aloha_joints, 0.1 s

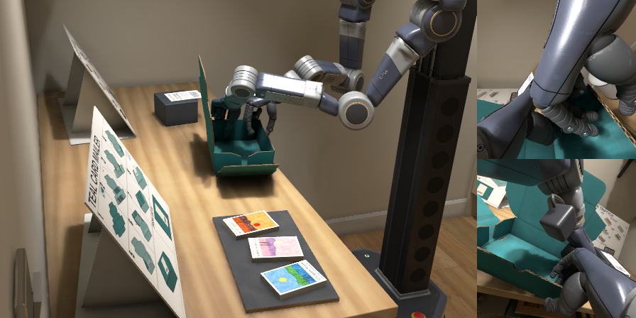R joints -18 2 -20 104 -32 -65 55, 459 -24 888, 28 15 -95, 95 -20 25, 30, tips 12 8 123, 21 57 126, 3 48 126, -10 41 63, -21 39 58. L joints -12 40 -13 58 47 -75 -77, 530 -76 874, 17 -12 -98, 8 99 -11, 5, tips 15 -33 124, 23 -52 124, 5 -54 123, -10 -44 55, -22 -42 51. Torso joints 630. Base. Camera 970 1482 1544, -27 -86 -43, -96 28 3
[-0.204, 0.692, -0.231, 1.018, 0.822, -1.310, -1.348, 0.05, 0.015, -0.033, 0.124, 0.023, -0.052, 0.124, 0.005, -0.054, 0.123, -0.010, -0.044, 0.055, -0.022, -0.042, 0.051, -0.312, 0.034, -0.345, 1.817, -0.558, -1.128, 0.962, 0.31, 0.012, 0.008, 0.123, 0.021, 0.057, 0.126, 0.003, 0.048, 0.126, -0.010, 0.041, 0.063, -0.021, 0.039, 0.058, 0.630, 0.000, 0.000, 0.000]

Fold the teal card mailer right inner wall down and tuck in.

[-0.205, 0.684, -0.227, 0.999, 0.826, -1.309, -1.354, 0.00, 0.015, -0.038, 0.123, 0.023, -0.051, 0.124, 0.005, -0.052, 0.123, -0.010, -0.043, 0.056, -0.021, -0.042, 0.052, -0.301, 0.021, -0.335, 1.791, -0.519, -1.090, 0.961, 0.31, 0.012, 0.008, 0.124, 0.021, 0.057, 0.126, 0.003, 0.048, 0.126, -0.010, 0.040, 0.065, -0.020, 0.039, 0.058, 0.627, 0.000, 0.000, 0.000]
